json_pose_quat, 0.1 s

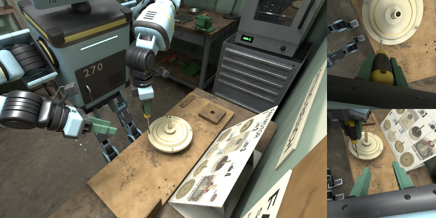R 447 -202 289, 34 70 -63, 93 -15 34, 46. L 412 -26 219, 0 0 -100, 85 -52 0, 32. Base. Camera 807 -335 694, -50 51 -69, 73 69 -2
{"right": {"position": [0.447, -0.202, 0.289], "rotation": [0.141, -0.639, -0.637, -0.408], "gripper": 0.046}, "left": {"position": [0.412, -0.026, 0.219], "rotation": [0.001, 0.872, 0.490, 0.002], "gripper": 0.032}, "base": [0.000, 0.000, 0.000]}

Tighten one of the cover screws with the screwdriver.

{"left": {"position": [0.413, -0.026, 0.218], "rotation": [0.001, 0.872, 0.489, 0.001], "gripper": 0.000}}
